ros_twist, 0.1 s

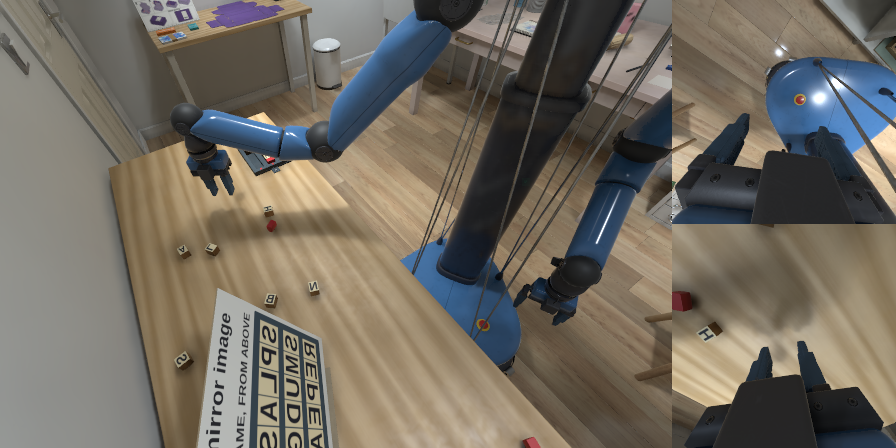R 312 -702 853, -1 0 -100, 45 -89 -1, 38. L 134 211 576, 0 0 -100, -8 -100 0, 94. Base. Camera 703 -89 1448, -54 -33 -77, -46 88 -6

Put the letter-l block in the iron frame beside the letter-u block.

right_twist: {linear: {x: 0.248, y: 0.119, z: 0.003}, angular: {x: -0.03, y: -0.02, z: -0.62}}
right_gripper: {position: 0.038}
left_twist: {linear: {x: 0.000, y: 0.000, z: 0.000}, angular: {x: 0.00, y: 0.00, z: 0.00}}
left_gripper: {position: 0.094}
cmd_vel: {linear: {x: 0.000, y: 0.000}, angular: {z: 0.00}}
